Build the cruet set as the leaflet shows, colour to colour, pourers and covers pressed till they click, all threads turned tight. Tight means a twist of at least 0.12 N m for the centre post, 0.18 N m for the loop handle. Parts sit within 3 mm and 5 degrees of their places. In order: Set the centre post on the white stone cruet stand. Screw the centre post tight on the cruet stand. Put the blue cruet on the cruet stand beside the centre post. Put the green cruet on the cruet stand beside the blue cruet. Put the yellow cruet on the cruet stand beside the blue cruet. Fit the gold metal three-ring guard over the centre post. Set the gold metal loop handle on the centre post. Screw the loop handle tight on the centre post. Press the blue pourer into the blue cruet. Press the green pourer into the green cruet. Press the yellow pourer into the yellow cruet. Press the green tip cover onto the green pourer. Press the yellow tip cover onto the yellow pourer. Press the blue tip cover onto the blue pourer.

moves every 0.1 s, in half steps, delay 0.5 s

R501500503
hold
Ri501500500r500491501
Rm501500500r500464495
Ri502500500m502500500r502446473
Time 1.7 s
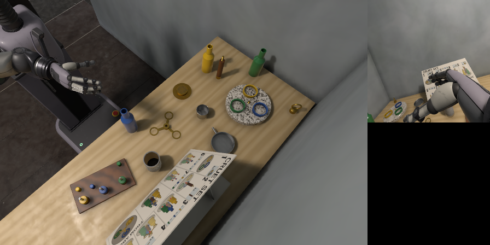C565 R441639353590529531538481409081t513490603i518589604m503590605r489590602e330618323

Rr502456456
Rr502479460
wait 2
Rr500500497
R501496503
R501486503e500488500
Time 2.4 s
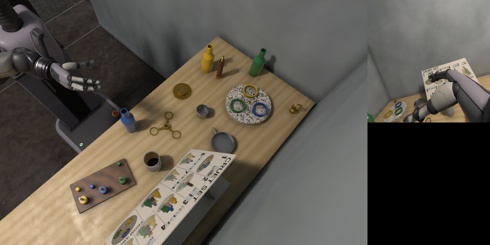C565 R441639353590529531538481409081t513490603i520589604m505590605r491534570e330618323

R501472503e500474500
R502458501e500458500
R502444501e497448501
R502434501e497442503
R501432503e497440503
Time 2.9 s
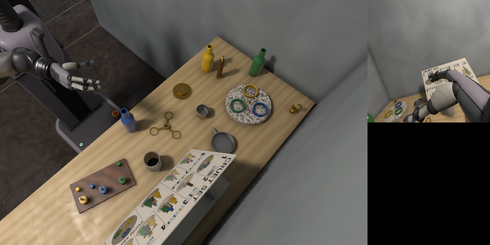C565 R441639353590529531538481409081t513489603i520589604m505590605r491534556e330618324

R501436503e497440503
R501440503e497442501
R501446503e500444500
R501446503e501444498
R501444503e501444498
